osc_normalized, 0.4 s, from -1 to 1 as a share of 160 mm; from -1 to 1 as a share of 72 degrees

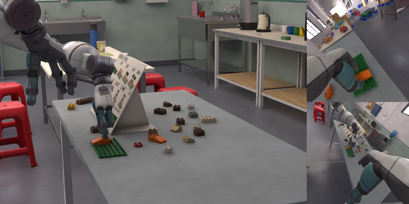R 386 -539 294, 1 0 -100, 66 75 0, 119, tips 21 -14 152, 30 130 154, 6 130 155. L 597 -99 52, 0 -1 -100, -3 100 -1, 21, tips 22 -29 153, 23 -87 155, 9 -54 90. Base. Camera 296 -1836 554, 26 94 -22, 96 -28 -2

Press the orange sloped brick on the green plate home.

[0.000, 0.000, 0.000, 0.000, 0.000, 0.000, -1.00, 0.000, 0.000, 0.000, 0.000, 0.000, 0.000, 0.000, 0.000, 0.000, -0.013, -0.161, 0.038, -0.041, -0.006, 0.000, 0.65, -0.001, -0.002, 0.006, 0.000, 0.000, 0.000, 0.000, 0.003, 0.013, 0.000, 0.000, 0.000]
